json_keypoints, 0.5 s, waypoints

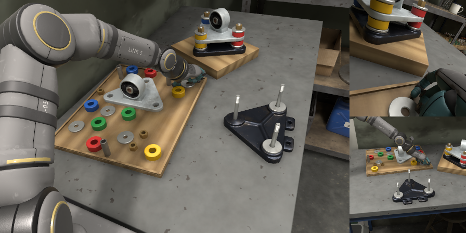R 660 35 12, 29 29 -91, 71 -70 0, 32, tips 13 9 91, 13 70 92, 5 36 62. Base. Camera 12 -246 516, 66 34 -67, 41 -91 -6
{"arm": {"points": [625.7, 0.7, 121.6, 641.8, 53.8, 12.1, 678.7, 17.2, 12.1], "thumb": [12.5, 8.8, 91.4], "index": [12.8, 70.0, 91.9], "middle": [5.3, 36.4, 62.0]}, "base": [0.0, 0.0, 0.000]}

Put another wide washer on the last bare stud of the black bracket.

{"arm": {"points": [625.8, 0.9, 121.3, 646.0, 49.9, 11.7, 674.7, 21.4, 11.7], "thumb": [13.2, 16.8, 90.5], "index": [13.5, 61.1, 91.0], "middle": [5.3, 36.5, 61.7]}, "base": [-0.2, -0.1, 0.000]}
